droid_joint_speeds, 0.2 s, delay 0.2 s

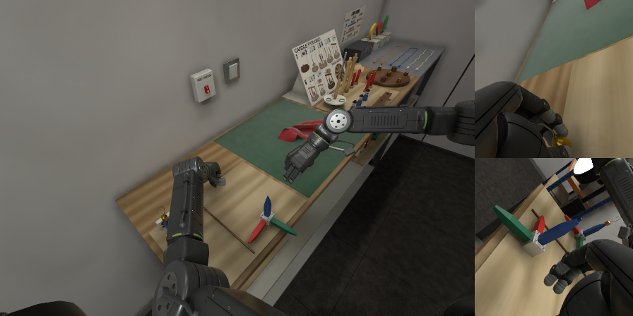R joints 67 33 -81 86 104 -51 -70, 524 -24 945, 21 16 -97, -26 96 10, 32, tips 12 17 105, 20 62 106, 6 62 105, -8 34 56, -18 33 50. L joints 47 28 -41 63 61 -52 -20, 660 194 895, 6 -7 -100, -83 55 -9, 7, tips 13 -29 104, 20 -49 105, 5 -49 105, -8 -34 50, -18 -34 45. Torso joints 791. Camera 151 293 1460, 70 -25 -67, -40 -91 -7

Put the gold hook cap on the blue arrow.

[0.00, 0.00, 0.00, -0.01, 0.00, 0.00, -0.01, 0.60, 0.000, 0.000, 0.000, 0.000, 0.000, 0.000, 0.000, 0.000, 0.000, 0.000, 0.000, 0.000, 0.000, 0.000, 0.000, -0.21, 0.30, 0.03, 1.02, -0.11, -0.32, 0.54, 1.00, 0.000, 0.000, 0.000, 0.000, 0.000, 0.000, 0.000, 0.000, 0.000, 0.000, 0.000, 0.000, 0.000, 0.000, 0.000, 0.000]
